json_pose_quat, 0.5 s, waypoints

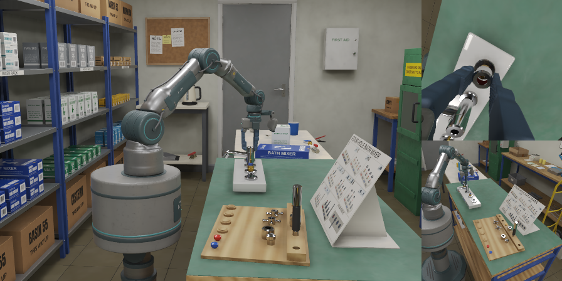R 468 500 109, 0 0 -100, 98 20 0, 36. Base. Camera 395 -1672 528, -6 98 -17, 100 6 0
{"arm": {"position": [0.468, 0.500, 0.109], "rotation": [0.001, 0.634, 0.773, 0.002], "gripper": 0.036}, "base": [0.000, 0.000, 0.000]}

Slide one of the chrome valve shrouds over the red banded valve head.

{"arm": {"position": [0.468, 0.499, 0.083], "gripper": 0.026}}
